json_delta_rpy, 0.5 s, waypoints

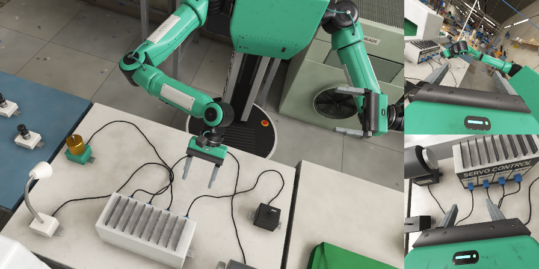R 745 -207 153, 61 -14 -78, -22 -98 0, 70. L 586 151 374, -6 -100 -8, -94 3 35, 110. Camera 1196 -248 993, -59 4 -80, -9 99 11

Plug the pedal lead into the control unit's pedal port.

{"right": {"position": {"x": -35.0, "y": 8.7, "z": 26.0}, "rotation": {"roll": 0.1, "pitch": 0.4, "yaw": 0.7}}, "left": {"position": {"x": 0.5, "y": -0.1, "z": -0.2}, "rotation": {"roll": 0.1, "pitch": 0.0, "yaw": 0.0}}}
